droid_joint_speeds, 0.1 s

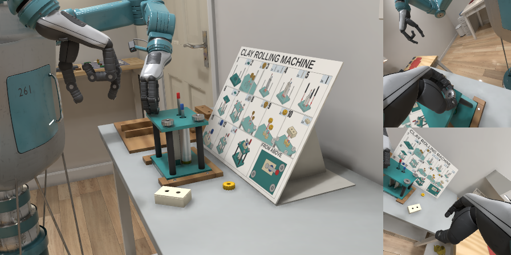R joints 63 66 -20 128 77 -95 33, 448 -302 262, 0 0 -100, 97 26 0, 24, tips 15 19 125, 15 74 125, 6 43 74. L joints 110 36 -103 108 109 -46 -23, 446 37 149, 0 0 -100, -4 100 0, 19, tips 16 -29 124, 25 -64 125, 6 -64 125. Torso joints 250. Base. Camera 730 -923 393, -19 94 -29, 98 17 -8

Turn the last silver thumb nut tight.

[0.01, -0.02, -0.01, -0.01, -0.01, -0.01, -0.01, 0.74, 0.000, 0.000, 0.000, 0.000, 0.000, 0.000, 0.000, 0.000, 0.000, -0.43, -0.47, 0.52, -0.96, 0.78, -1.30, -2.22, 0.95, 0.000, 0.000, 0.000, 0.000, 0.000, 0.000, 0.000, 0.000, 0.000, 0.000, 0.000, 0.000, 0.00]
